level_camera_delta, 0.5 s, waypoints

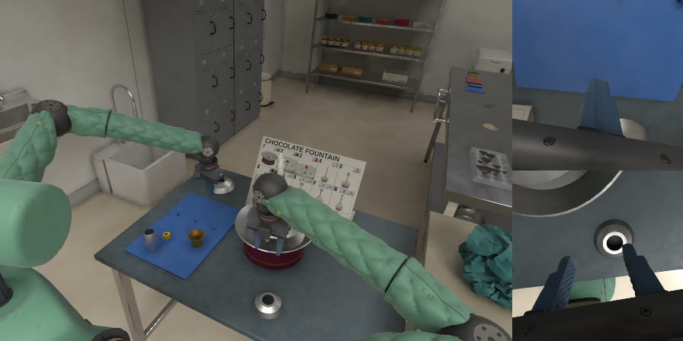R 54 696 688, 2 100 5, 92 0 -38, 54. L -160 796 1077, 0 100 -1, -83 0 56, 0. Base. Camera 885, 2 54 84, 100 -3 0

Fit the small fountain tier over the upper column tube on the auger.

R376540497503495499500 L517505618500595500500 B500500500
